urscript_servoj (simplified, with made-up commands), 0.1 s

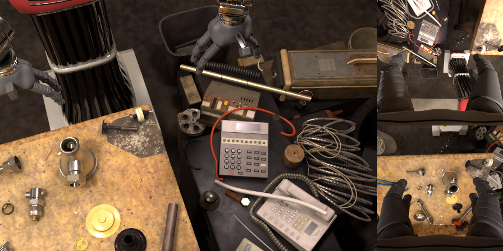R joints 128 23 -105 72 119 -98 -43, 570 -139 1158, 0 0 -100, 0 100 0, 126, tips 18 -74 147, 18 74 147, -18 74 147, -18 -74 147. L joints 133 41 -119 73 -63 97 -64, 577 334 1140, 0 0 -100, 0 -100 0, 126, tips 18 74 147, 18 -74 147, -18 -74 147, -18 74 147. Torso joints 392. Camera 1164 25 2073, -42 16 -89, 32 95 2
right: servoj([2.2285, 0.4038, -1.8375, 1.2531, 2.0759, -1.7126, -0.7567])
right: rq_move(0)
right: set_thumb([0.018, -0.074, 0.147])
right: set_index([0.018, 0.074, 0.147])
right: set_middle([-0.018, 0.074, 0.147])
right: set_ring([-0.018, -0.074, 0.147])
left: servoj([2.3230, 0.7115, -2.0703, 1.2696, -1.0953, 1.6907, -1.1104])
left: rq_move(0)
left: set_thumb([0.018, 0.074, 0.147])
left: set_index([0.018, -0.074, 0.147])
left: set_middle([-0.018, -0.074, 0.147])
left: set_ring([-0.018, 0.074, 0.147])
set_torso([0.392])

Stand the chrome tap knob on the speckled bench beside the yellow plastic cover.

right: servoj([2.2285, 0.4027, -1.8372, 1.2501, 2.0766, -1.7145, -0.7581])
left: servoj([2.3217, 0.7111, -2.0703, 1.2689, -1.0953, 1.6905, -1.1107])
